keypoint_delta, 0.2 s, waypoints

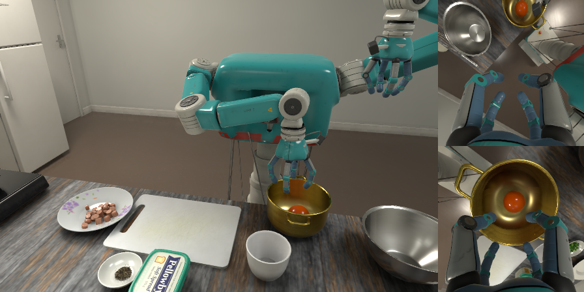R 191 410 644, 4 100 -7, -42 -5 -91, 67, tips 0 -40 123, 41 0 123, 0 40 123, -40 0 124. L 416 176 703, 0 100 -1, -97 0 22, 36, tips 0 25 123, 25 0 123, 0 -24 123, -25 0 123. Camera 551, 0 43 90, 100 0 0

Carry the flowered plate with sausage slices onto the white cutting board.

R411499546541499432479483469t500500500i500500500m500500500r499500500 L453531503465491504470506493t500501500i500500500m500499500r500500500
